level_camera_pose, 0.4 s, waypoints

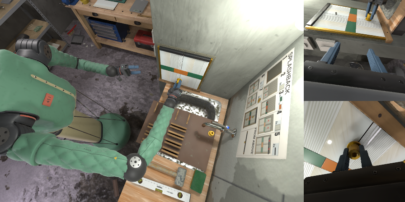R 109 937 521, 38 0 93, -63 73 26, 26. L -195 856 601, 100 0 0, 0 100 8, 70. Base. Camera 1053, -10 93 37, 99 10 0
R527734380538500593437573526026 L451714400600500500500600508070 B500500500

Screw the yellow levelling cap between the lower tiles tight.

R527734380538500593416542534041
